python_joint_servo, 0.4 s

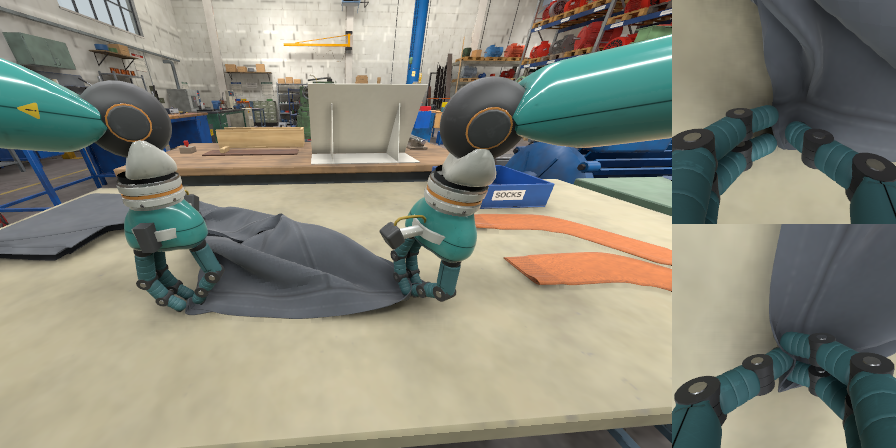R joints 72 51 -76 102 70 -71 46, 465 -144 22, 14 6 -99, 92 37 16, 0, tips 0 -2 141, 12 6 144, -12 6 144. L joints 72 50 -74 91 -101 78 -36, 479 186 18, 0 0 -100, -2 -100 0, 5, tips 0 10 145, 12 -12 147, -12 -13 147. Torso joints 484. Base. Head -4 27. Camera 199 -6 270, 89 -6 -45, -7 -100 0
right.servo_j([1.254, 0.894, -1.323, 1.779, 1.217, -1.245, 0.804])
right.gripper.move(0.000)
right.move_thumb(0.000, -0.002, 0.141)
right.move_index(0.012, 0.006, 0.144)
right.move_middle(-0.012, 0.006, 0.144)
left.servo_j([1.253, 0.878, -1.285, 1.582, -1.769, 1.357, -0.624])
left.gripper.move(0.005)
left.move_thumb(0.000, 0.010, 0.145)
left.move_index(0.012, -0.012, 0.147)
left.move_middle(-0.012, -0.013, 0.147)
torso.move(0.484)
base.move(0.000, 0.000, 0.000)
head.move(-0.070, 0.471)

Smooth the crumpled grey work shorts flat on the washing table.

right.servo_j([1.255, 0.895, -1.322, 1.780, 1.218, -1.246, 0.804])
right.move_thumb(0.000, 0.016, 0.129)
right.move_index(0.012, -0.011, 0.135)
right.move_middle(-0.012, -0.012, 0.135)
left.servo_j([1.254, 0.867, -1.288, 1.577, -1.774, 1.356, -0.619])
left.gripper.move(0.000)
left.move_thumb(0.000, 0.004, 0.145)
left.move_index(0.012, -0.008, 0.146)
left.move_middle(-0.012, -0.003, 0.146)
